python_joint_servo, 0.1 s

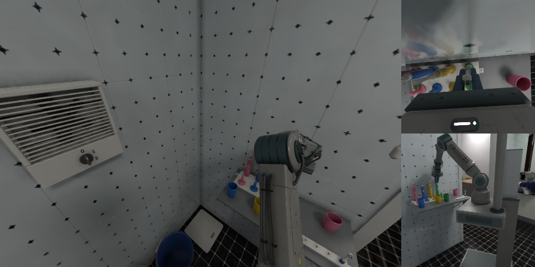R joints -7 41 -49 90 42 46 -25, 624 -268 184, 29 -17 -94, -49 -87 0, 14. Torso joints 516. Base. Camera 14 164 734, 86 13 -48, 15 -99 0
arm.servo_j([-0.128, 0.713, -0.854, 1.574, 0.737, 0.805, -0.436])
arm.gripper.move(0.014)
torso.move(0.516)
base.move(0.000, 0.000, 0.000)

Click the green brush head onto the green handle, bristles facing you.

arm.servo_j([-0.126, 0.716, -0.849, 1.578, 0.740, 0.798, -0.440])
arm.gripper.move(0.007)
